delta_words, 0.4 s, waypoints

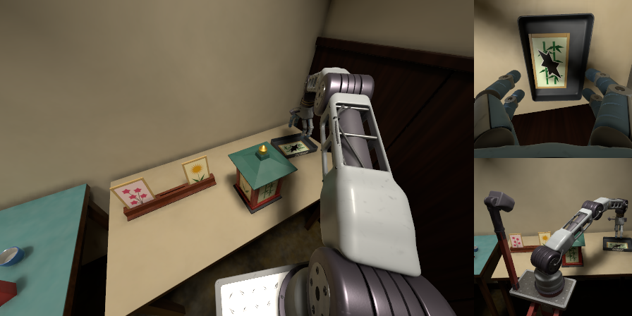R 355 505 770, -1 100 0, -31 0 95, 102, tips 18 -59 147, 18 59 146, -18 59 146, -18 -59 147. Base. Head -9 43. Camera 1402, 0 69 73, 100 0 0

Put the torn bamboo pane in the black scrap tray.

R up 1 tipaway 0 open 1t500499499i500500500m500500500r500500500 B500500500
